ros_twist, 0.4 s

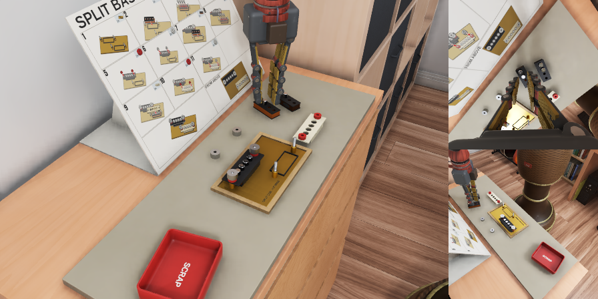R 670 16 841, -1 0 -100, -84 -55 0, 20. Camera 481 785 1335, 26 -73 -63, -94 -34 0

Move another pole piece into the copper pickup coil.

twist: {linear: {x: -0.031, y: -0.038, z: 0.017}, angular: {x: 0.00, y: 0.00, z: 0.00}}
gripper: {position: 0.020}
